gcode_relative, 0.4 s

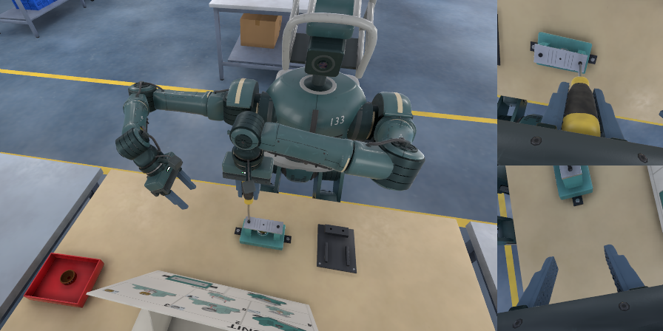R 322 -320 144, 0 50 -86, 100 0 1, 60. L 330 -143 208, 0 0 -100, -2 -100 0, 29. Base. Camera 758 -59 790, -66 -13 -74, -18 98 -1

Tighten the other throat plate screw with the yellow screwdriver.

T2 G91 G1 X-0.3 Y0.4 Z4.4 A-0.1 B-0.1 C-15.1 S0.0
